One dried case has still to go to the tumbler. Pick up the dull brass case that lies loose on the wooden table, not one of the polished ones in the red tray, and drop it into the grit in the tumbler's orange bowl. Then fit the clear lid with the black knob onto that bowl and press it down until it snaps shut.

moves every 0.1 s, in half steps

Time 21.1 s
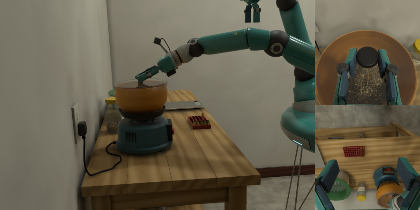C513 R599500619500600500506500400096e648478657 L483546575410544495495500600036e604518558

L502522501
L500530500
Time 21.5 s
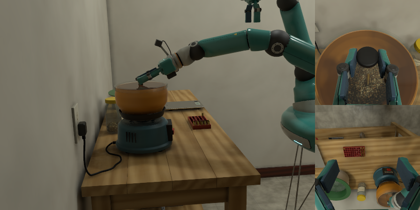C513 R599500619500600500506500400096e648478657 L483548575409542495495500600036e604518557

L500552500
hold
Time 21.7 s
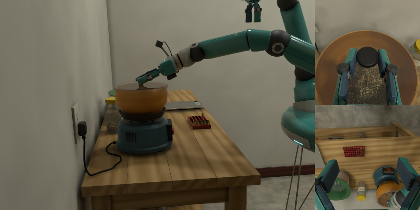C513 R600500619500600500506500400096e648478657 L483548575408540495495500600036e604518557

L500552500
L500552500500500489500
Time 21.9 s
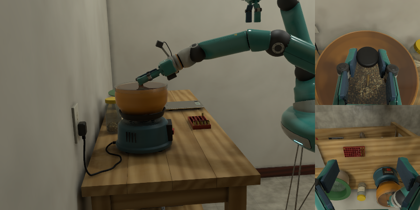C513 R600500619500600500506500400096e648478657 L483548575408540495495500600036e604518557

hold
hold
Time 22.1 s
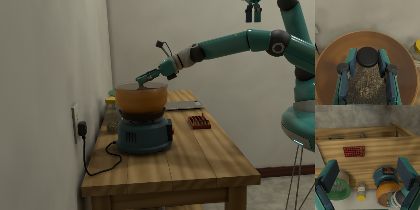C513 R600500619500600500506500400096e648478657 L483548575408540495495500600036e604518557

hold
L501534498
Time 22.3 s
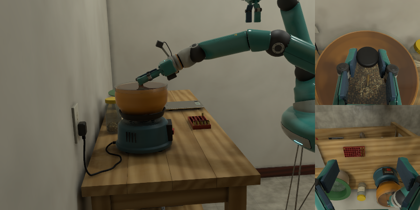C513 R600500619500600500506500400096e648478657 L483548575408540495495500600036e604518557

L501518498
L501504498
